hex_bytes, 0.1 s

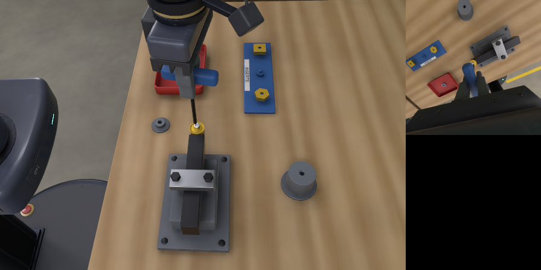R -40 374 352, 0 100 0, -25 0 -97, 17. Base. Camera 559, -5 82 57, 100 6 0

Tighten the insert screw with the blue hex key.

800800800800800800FFF800800800
